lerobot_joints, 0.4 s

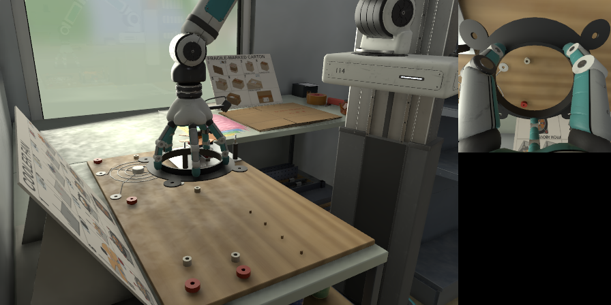R joints 23 45 101 1 35 -46, 557 -206 937, 0 1 -100, 92 38 0, 149, tips 0 -83 148, 78 -26 147, 49 66 147, -49 67 147, -78 -26 147. Torso joints 809. Base. Camera 1072 445 1243, -66 -67 -33, -71 70 1
{"j1.pos": 22.8, "j2.pos": 44.5, "j3.pos": 100.8, "j4.pos": 0.8, "j5.pos": 34.7, "j6.pos": -46.0, "grip.pos": 94, "thumb_x.pos": 0.0, "thumb_y.pos": -82.9, "thumb_z.pos": 147.6, "index_x.pos": 78.3, "index_y.pos": -26.0, "index_z.pos": 147.5, "middle_x.pos": 48.7, "middle_y.pos": 66.4, "middle_z.pos": 147.4, "ring_x.pos": -49.1, "ring_y.pos": 66.5, "ring_z.pos": 147.1, "little_x.pos": -78.0, "little_y.pos": -25.9, "little_z.pos": 147.3, "t1.pos": 808.8, "forward.pos": 0.0, "left.pos": 0.0, "turn_left.pos": 0.0}

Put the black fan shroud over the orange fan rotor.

{"j1.pos": 33.4, "j2.pos": 39.6, "j3.pos": 107.0, "j4.pos": 0.1, "j5.pos": 33.4, "j6.pos": -55.4, "grip.pos": 85, "thumb_x.pos": 0.0, "thumb_y.pos": -72.7, "thumb_z.pos": 149.9, "index_x.pos": 61.9, "index_y.pos": -20.0, "index_z.pos": 150.4, "middle_x.pos": 38.2, "middle_y.pos": 53.2, "middle_z.pos": 150.4, "ring_x.pos": -38.7, "ring_y.pos": 53.1, "ring_z.pos": 150.3, "little_x.pos": -62.5, "little_y.pos": -20.3, "little_z.pos": 150.4, "t1.pos": 808.8, "forward.pos": 0.0, "left.pos": 0.0, "turn_left.pos": 0.0}
